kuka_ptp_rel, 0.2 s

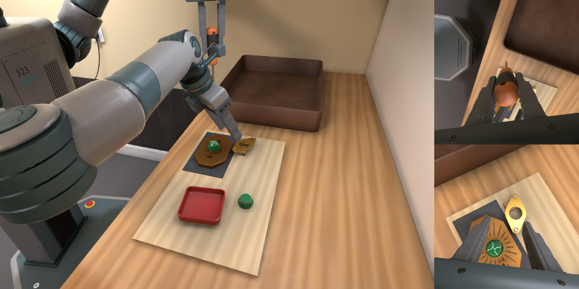R joints 98 31 -89 112 -101 71 43, 629 -23 877, 36 31 -88, 66 -75 0, 57. L joints 145 19 -133 93 -38 77 153, 572 126 1050, 0 0 -100, 96 29 0, 33. Torso joints 521. Base. Camera 674 -622 1256, -10 81 -58, 99 11 -2

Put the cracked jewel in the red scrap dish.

R: PTP_REL {A1 0.13, A2 0.98, A3 0.09, A4 4.18, A5 -1.49, A6 1.22, A7 4.66}
L: GRIP(0.0)
